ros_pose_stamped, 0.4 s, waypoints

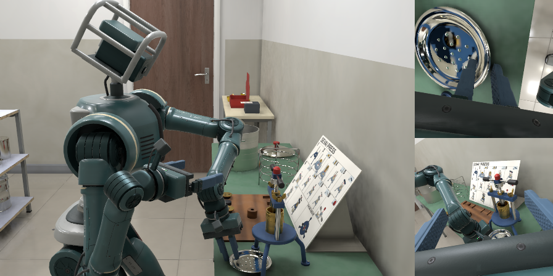R 301 -279 338, 60 79 -7, 80 -61 -3, 110. L 374 -84 10, 30 -5 -95, -94 16 -31, 22. Base. Camera 406 -1171 655, -9 96 -26, 100 9 0
right_pose: {position: {x: 0.3009, y: -0.2785, z: 0.3380}, orientation: {x: -0.660, y: -0.315, z: -0.606, w: 0.313}}
right_gripper: {position: 0.1100}
left_pose: {position: {x: 0.3743, y: -0.0838, z: 0.0103}, orientation: {x: -0.638, y: 0.754, z: -0.117, w: 0.101}}
left_gripper: {position: 0.0220}
base: {forward: 0.0000, left: 0.0000, turn_left: 0.000}

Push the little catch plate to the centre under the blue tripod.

right_pose: {position: {x: 0.3009, y: -0.2785, z: 0.3382}, orientation: {x: -0.660, y: -0.315, z: -0.606, w: 0.313}}
left_pose: {position: {x: 0.3684, y: -0.0865, z: 0.0284}, orientation: {x: -0.715, y: 0.677, z: -0.139, w: 0.105}}
left_gripper: {position: 0.0620}
base: {forward: 0.0000, left: 0.0002, turn_left: 0.000}
